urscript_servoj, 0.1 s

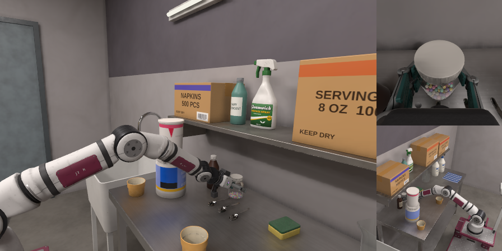R joints 96 62 7 62 26 -5 -32, 247 -888 946, -3 -87 -49, -100 4 0, 65. Torso joints 386. Camera -403 -131 1408, 80 -57 -17, -58 -82 2
servoj([1.6814, 1.0896, 0.1302, 1.0828, 0.4583, -0.0960, -0.5617])
rq_move(116)
set_torso([0.386])

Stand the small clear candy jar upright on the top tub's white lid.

servoj([1.6840, 1.0122, 0.1313, 1.1662, 0.4581, -0.1042, -0.5541])
rq_move(138)
